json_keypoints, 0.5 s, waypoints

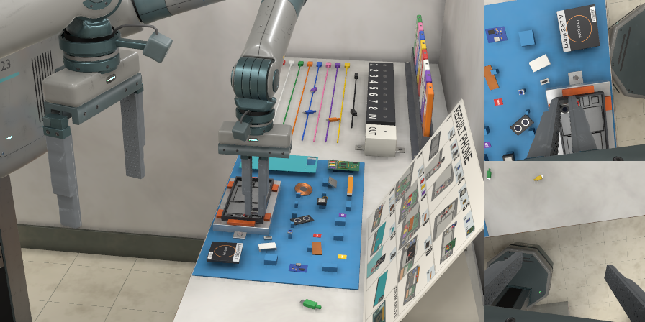R 523 -324 314, 0 0 -100, 0 -100 0, 128. L 514 144 47, 0 0 -100, -96 -28 0, 14. Base. Camera 1047 -1011 768, -39 81 -44, 90 43 -1
{"right": {"points": [523.6, -323.7, 433.6, 523.4, -249.8, 313.6, 523.2, -397.8, 313.6]}, "left": {"points": [514.1, 143.9, 167.1, 497.5, 139.5, 47.1, 530.3, 149.2, 47.0]}, "base": [0.0, 0.0, 0.000]}

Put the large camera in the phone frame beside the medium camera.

{"right": {"points": [523.7, -323.6, 433.6, 523.5, -249.6, 313.6, 523.3, -397.6, 313.6]}, "left": {"points": [515.5, 145.0, 159.5, 499.2, 140.0, 39.5, 530.8, 149.3, 39.4]}, "base": [-0.1, 0.0, 0.000]}
